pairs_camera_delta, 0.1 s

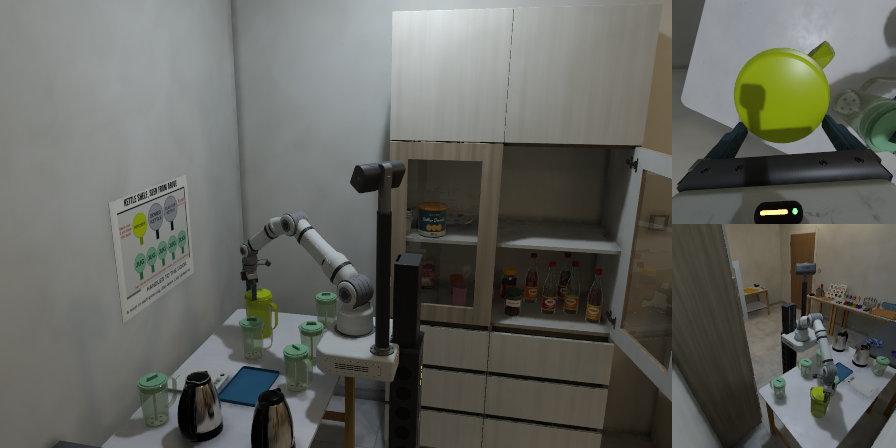R -405 333 2664, 1 96 27, 37 25 -90, 108. Base. Camera 1255, -1 -96 -27

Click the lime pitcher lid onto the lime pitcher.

position x=+0 y=+0 z=+1 rotation rx=+0.0 ry=+1.8 rz=+0.5 grip=-5 | base forward=+0 left=+0 turn_left=+0.0
